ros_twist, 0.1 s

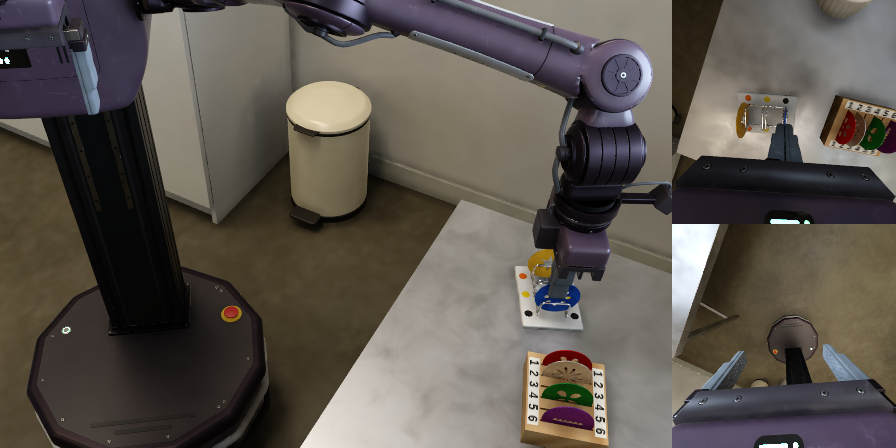R 372 62 319, 0 0 -100, 0 -100 0, 110. L 463 632 63, 0 0 -100, 98 -21 0, 0. Camera 1004 284 735, -71 10 -70, 13 99 0

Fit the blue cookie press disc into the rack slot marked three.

right_twist: {linear: {x: 0.000, y: 0.000, z: 0.000}, angular: {x: 0.00, y: 0.00, z: 0.00}}
right_gripper: {position: 0.110}
left_twist: {linear: {x: 0.007, y: -0.002, z: 0.125}, angular: {x: 0.04, y: -0.01, z: 0.00}}
left_gripper: {position: 0.000}
